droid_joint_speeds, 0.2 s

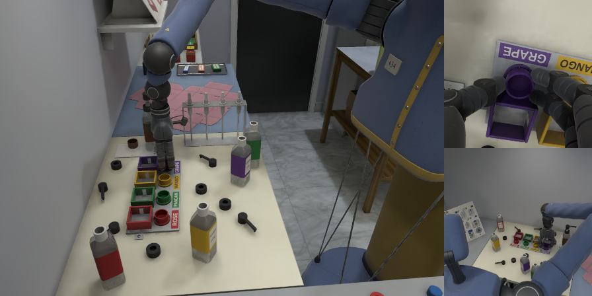R joints 107 38 -126 100 -62 9 61, 785 -271 37, 0 2 -100, 3 100 2, 30, tips 0 -27 176, 15 26 178, -15 26 178. Torso joints 689. Base. Camera 848 684 710, -22 -80 -55, -96 26 0

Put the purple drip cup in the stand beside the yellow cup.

[0.01, 0.01, 0.00, 0.01, -0.01, 0.00, 0.00, 0.79, 0.000, -0.041, 0.008, 0.000, 0.029, 0.006, 0.000, 0.037, 0.006, -0.001, 0.000, 0.000, 0.00]
